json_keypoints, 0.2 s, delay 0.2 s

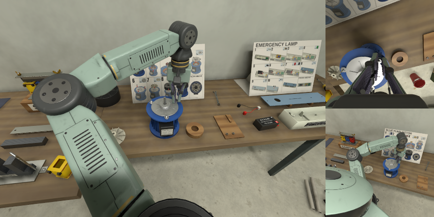R 700 62 148, 0 0 -100, 3 -100 0, 8. Base. Camera 237 18 514, 71 16 -68, 22 -98 0
{"arm": {"points": [699.9, 62.1, 268.0, 699.6, 76.6, 148.1, 700.5, 48.2, 148.0]}, "base": [0.0, 0.0, 0.000]}

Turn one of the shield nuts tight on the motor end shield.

{"arm": {"points": [699.6, 61.9, 267.0, 702.2, 71.5, 147.0, 697.3, 52.1, 147.0]}}
